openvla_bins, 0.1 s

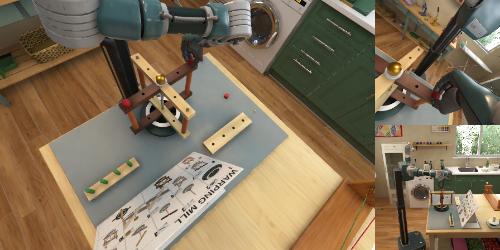R 12 -216 612, -9 42 90, -63 -73 27, 15, tips 15 33 124, 21 63 125, 3 63 126, -12 59 122, -28 60 110. Base. Camera 726, 9 -41 -91

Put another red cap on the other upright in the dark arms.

129 128 130 128 128 128 1 128 128 128 128 128 128 128 128 128 128 128 128 128 128 128 128 128 128
